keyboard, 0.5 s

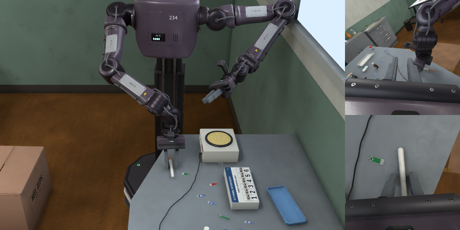R 12 1041 1309, 4 93 -37, -100 0 -10, 28. L 154 793 1421, -68 26 -69, -51 51 69, 20. Base. Camera 1056, 1 52 85, 100 -2 0

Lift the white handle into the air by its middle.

R> x28 L> s1
